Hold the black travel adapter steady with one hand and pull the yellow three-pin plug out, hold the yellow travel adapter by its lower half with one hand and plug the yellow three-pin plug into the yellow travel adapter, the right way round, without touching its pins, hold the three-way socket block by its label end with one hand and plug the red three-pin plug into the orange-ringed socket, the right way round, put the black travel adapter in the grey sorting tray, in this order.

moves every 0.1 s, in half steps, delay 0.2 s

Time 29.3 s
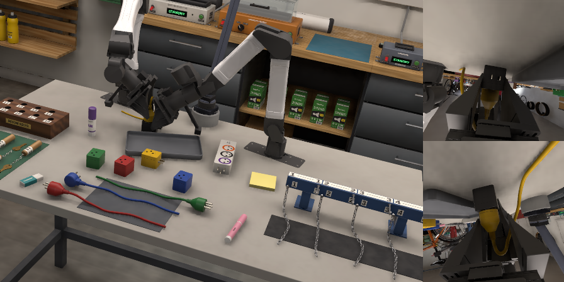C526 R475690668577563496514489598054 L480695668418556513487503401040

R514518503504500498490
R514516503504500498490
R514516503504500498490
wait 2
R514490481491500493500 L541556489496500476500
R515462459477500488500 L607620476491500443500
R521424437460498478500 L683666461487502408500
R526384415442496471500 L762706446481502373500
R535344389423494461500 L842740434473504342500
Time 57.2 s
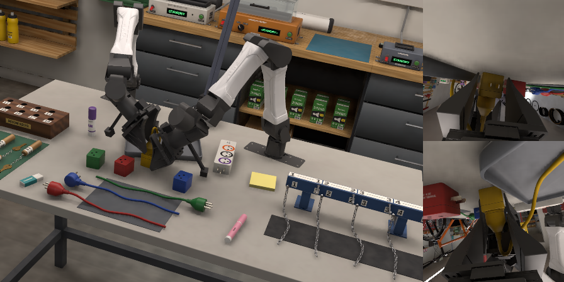C526 R481693607573564474538494592054 L487699608422559522472499404059

R483454505495498498500 L515454494497502503500
R473432507492498497500 L526436489
R464412511 L535420485
R464406507 L534420483
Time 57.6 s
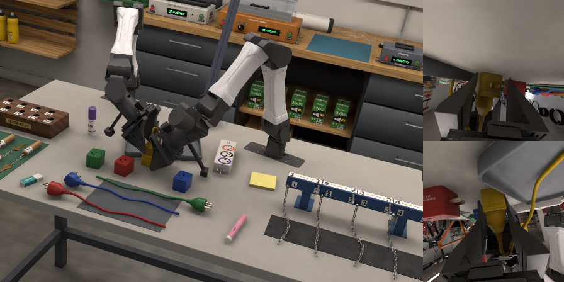C526 R480693608572564475538493592054 L488699607423559522472499404059

R471410504 L527432486496504506500
R483420507495500498500 L520442491493504503500
R493424518503504501500 L512446488487502499500
R499398538509510505500 L491436469475500493500
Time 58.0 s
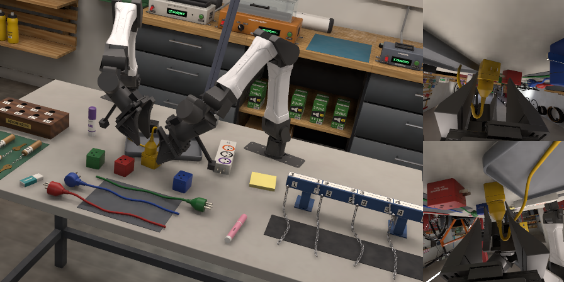C526 R475686609572564473539495592054 L492691605422559520473497404059

R498366562513518510500 L461422440460498493462
R490370593520530517500 L416412397442496497500
R486398619529536522500 L378420367430494500500
R486454619532534523500 L357458355430490495500
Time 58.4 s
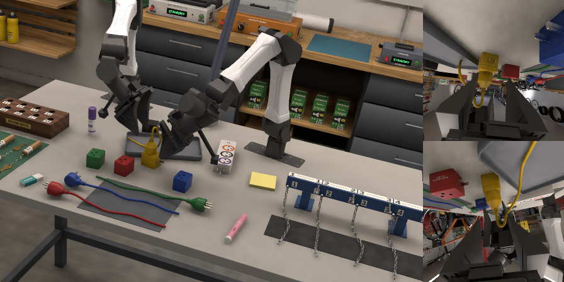C526 R474678612571565473541492591054 L492685603423561518472493404046

R483510603532530519500 L353504354434486489500
R483544577532524514500 L355534360440484487500
R485550550 L355546364442482488500
R490530528 L352550368444482491500
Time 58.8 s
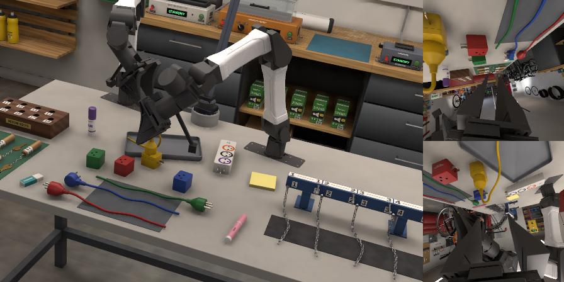C526 R473663624563571468553492585054 L473672585420560497476464410021

L355554375448484496500
L371560392454486498500
L393564413464490498500
L429556441475492498500
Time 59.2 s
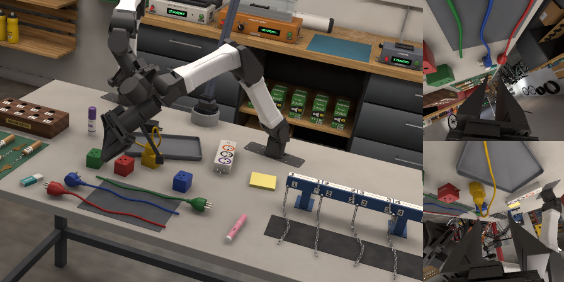C526 R472669629558576471558486580054 L452679568424561478480445419021

L457538466
L480520483
hold
hold
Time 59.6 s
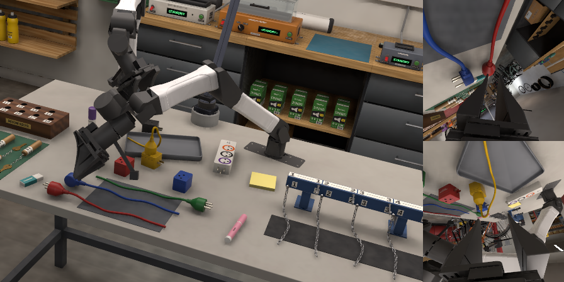C526 R472669629558576471558486580054 L439687557425557467484435426021

hold
L491526504493502494500
L491540508492500492500
L485550504492500491500
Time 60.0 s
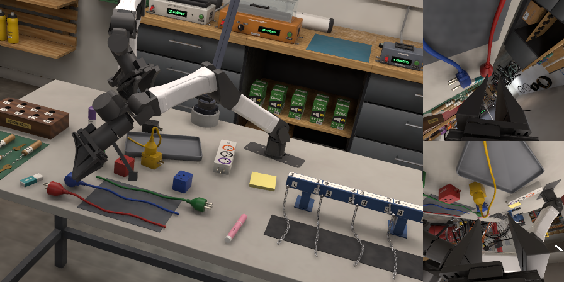C526 R472669629558576471558486580054 L439686556425556465485434426021

L477558501493500490500
L470566496
L467566490
L476558491
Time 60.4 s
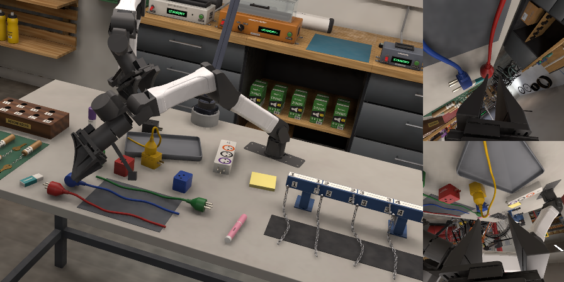C526 R472669629558576471558486580054 L438688557426556463484433428021

L485552496
L491544499
L497538503499500492479
hold
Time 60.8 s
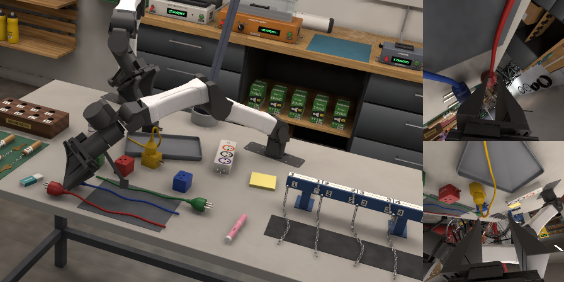C526 R472669629558576471558486580054 L433693554426556462485431429021

hold
L501530506499502492500
hold
hold
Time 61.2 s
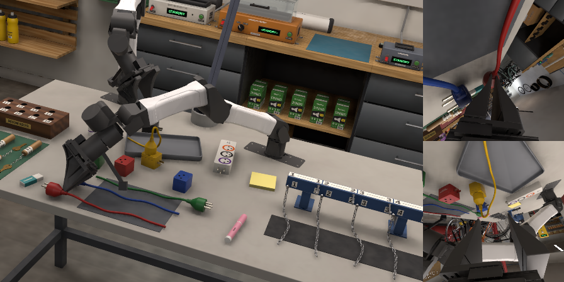C526 R472669629558576471558486580054 L433694554426556462485432429007

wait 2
L496492506497502497500
L493454505496502500500
L493422505494504502500
L493388505494506507500
L495352504490506513500
L505322507486506519500
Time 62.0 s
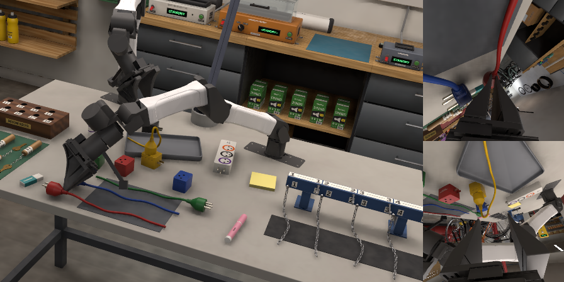C526 R472669629558576471558486580054 L433692554426556462484432429007

L506270508480508528500
L502214506471508543500
L508212508476504550500
L519244509488498553500
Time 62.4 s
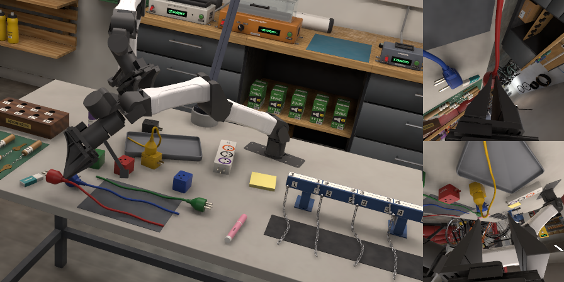C526 R472669629558576471558486580054 L433681554425553462486430430007

L539302514511488556500
L559362520539480560500
L579400523563472566500
L592408526576468576500
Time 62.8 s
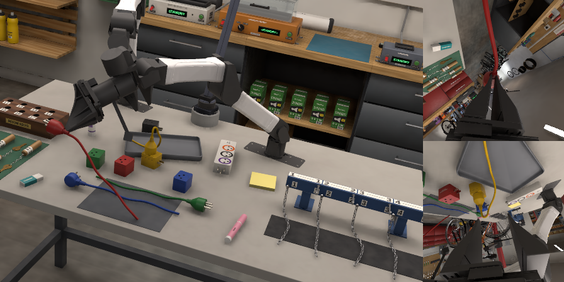C526 R472669629558576471558486580054 L435647555416534458500423436007

L597404533584464584500
L597398543586464589500
L594396556589468595500
R499504509 L593404565589470597500
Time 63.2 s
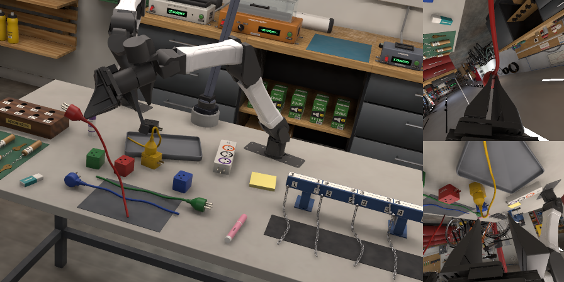C526 R472669629558576471558486580054 L447643559415530456524448418007

R500504504501502502500 L594416573592474598500
R503504497500504500500 L598428576594476597500
R515512485505514491500 L599434579592480598500
R528516468510526483500 L599432584590482598500
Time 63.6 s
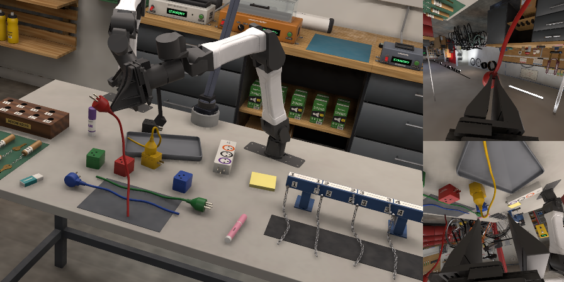C526 R472669629558576471558486580054 L462637567415520452548495413007

R543514447517546469500 L601434587588486599500
R558506427522564456516 L601438589589488601500
R569496416528574442500 L606450590589492601500
R576480409530580433500 L612462589590494603500
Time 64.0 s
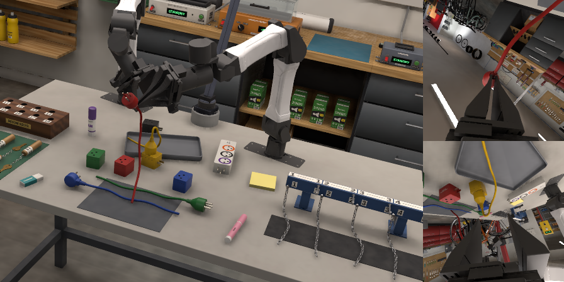C526 R473668626558574468564482575054 L477636578416511448551546428007

R577462406530580424500 L615476590589498601500
R579450405533576419500 L614484588586502600500
R579440410536570413500 L601482578577504593500
R580430413539564407500 L584478564565506585500
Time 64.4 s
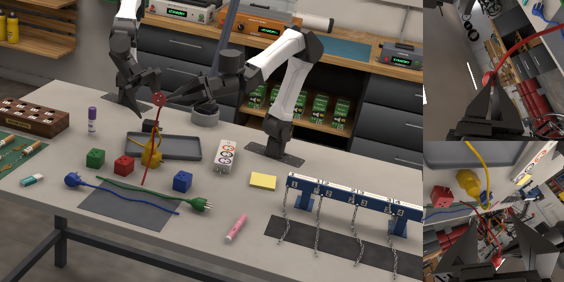C526 R480667616562565455577459548070 L494637590417501444530586458007

R577422421541556404500 L558470545546506567500
R573416427541550402500 L537462525
R564418440539540407500 L521460513515504535500
R554428453536530417500
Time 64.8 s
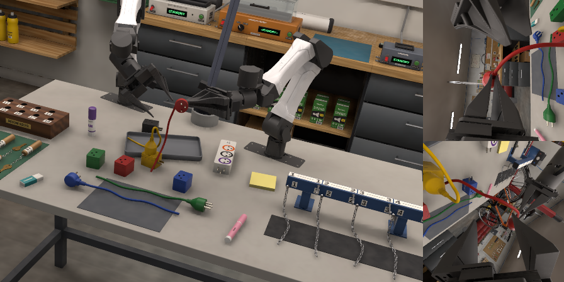C526 R489658604566548442567428518070 L507641600418494443499600490007

R541448469529518435500 L509468507
R529470481
hold
hold
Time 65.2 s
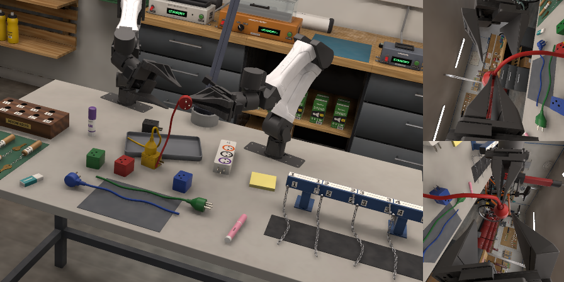C526 R495647597570531436538408497070 L508638601419489443489599497007

hold
hold
R512520493504498505500
R516522482498500516500
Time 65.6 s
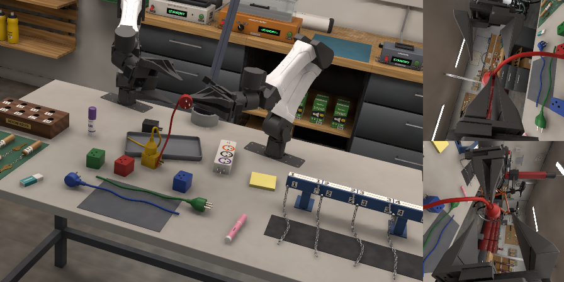C526 R496643595571526435529405493070 L508638601419489443488599498007

R527528471493498525500
R535528461488498533500
R538524456488500529500
R538524456
